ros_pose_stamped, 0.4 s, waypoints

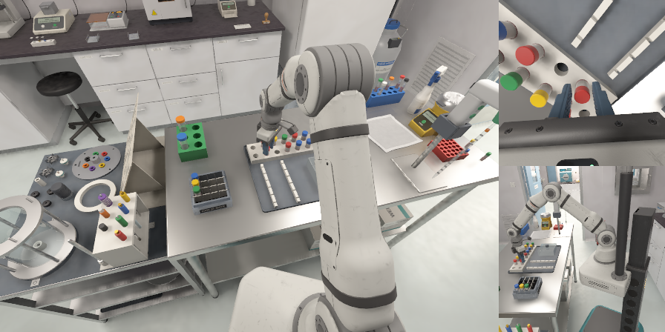R 604 232 59, 1 0 -100, -95 32 -1, 30. Base. Head 13 51. Camera -2 167 700, 61 14 -78, 22 -97 0
pose: {position: {x: 0.6039, y: 0.2321, z: 0.0587}, orientation: {x: -0.583, y: 0.813, z: -0.003, w: 0.002}}
gripper: {position: 0.0303}
base: {forward: 0.0000, left: 0.0000, turn_left: 0.000}
head: {pan: 0.227, tilt: 0.890}

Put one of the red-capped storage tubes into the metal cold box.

pose: {position: {x: 0.6035, y: 0.2323, z: 0.0576}, orientation: {x: -0.583, y: 0.813, z: -0.003, w: 0.002}}
gripper: {position: 0.0164}
base: {forward: 0.0002, left: 0.0000, turn_left: 0.000}
